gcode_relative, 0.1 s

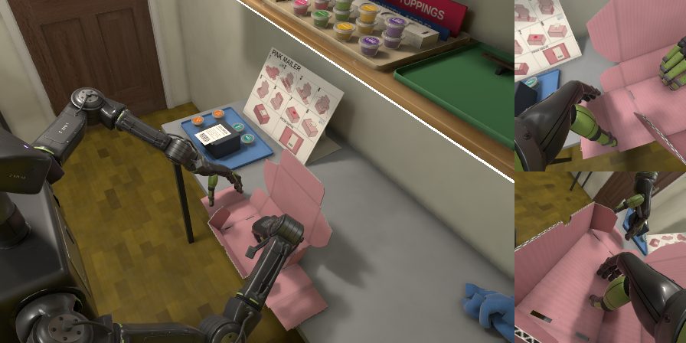R 565 -36 818, 15 2 -99, -6 100 1, 44, tips 15 17 125, 21 76 125, 4 76 126, -13 77 121, -27 79 109. L 542 181 846, 1 -36 -93, -100 -7 1, 93, tips 16 8 124, 21 -101 126, 4 -101 125, -13 -101 121, -28 -99 105. Base. Camera 188 -631 1775, 37 63 -68, 87 -50 0

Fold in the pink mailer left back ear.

T1 G91 G1 X0.0 Y0.0 Z0.0 A0.0 B0.0 C0.0 S40.5
T2 G91 G1 X5.4 Y4.9 Z-0.2 A-0.4 B0.7 C-3.9 S93.5
